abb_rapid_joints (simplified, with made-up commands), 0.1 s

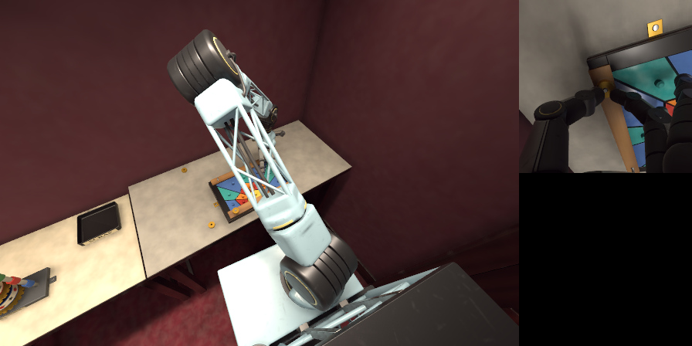R joints -20 48 -45 109 50 44 139, 671 -146 922, 1 1 -100, -98 22 -1, 6, tips 0 -13 173, 30 106 171, 0 17 175, -30 95 176. Torso joints 560. Base. Head -24 52. Camera 8 173 1704, 57 -25 -79, -40 -92 0
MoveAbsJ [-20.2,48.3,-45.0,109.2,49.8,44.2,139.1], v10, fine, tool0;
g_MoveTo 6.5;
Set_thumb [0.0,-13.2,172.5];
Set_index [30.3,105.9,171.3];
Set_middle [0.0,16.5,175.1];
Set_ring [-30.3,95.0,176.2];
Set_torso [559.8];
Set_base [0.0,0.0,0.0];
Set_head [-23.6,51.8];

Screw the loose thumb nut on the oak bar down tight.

MoveAbsJ [-22.4,50.7,-48.4,109.1,54.0,46.1,152.7], v150, fine, tool0;
g_MoveTo 0.0;
Set_thumb [0.0,0.1,165.5];
Set_index [30.3,102.9,173.6];
Set_middle [0.0,-10.2,162.2];
Set_ring [-30.3,94.3,176.6];
Set_torso [561.4];
